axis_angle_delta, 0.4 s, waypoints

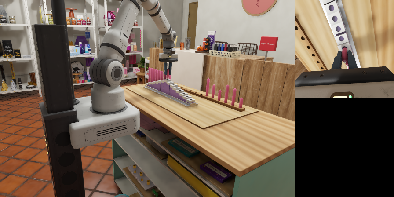R 544 213 160, 0 0 -100, -97 25 0, 15. Base. Camera -245 -820 409, 50 81 -31, 85 -52 1

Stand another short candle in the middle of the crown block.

position: 0.0 0.0 -0.9; rotation: 0.00 0.00 1.00 2.8; gripper: 1.0
base: 0.0 0.0 0.0
